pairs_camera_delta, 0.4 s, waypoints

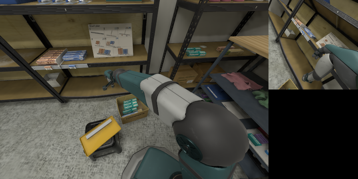R -174 -56 640, -18 44 88, -52 -80 29, 73, tips 15 3 124, 21 90 125, 4 92 125. Base. Head 35 49. Camera 1129, 0 -66 -75

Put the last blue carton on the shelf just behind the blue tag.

position x=+22 y=+54 z=+81 rotation rx=-3.6 ry=+3.0 rz=+1.1 grip=-13 thumb thumb_x=+0 thumb_y=+7 thumb_z=+0 index index_x=+0 index_y=-4 index_z=+0 middle middle_x=+0 middle_y=-7 middle_z=+0 | base forward=+0 left=+0 turn_left=+0.0 | head pan=-0.1 tilt=+0.0
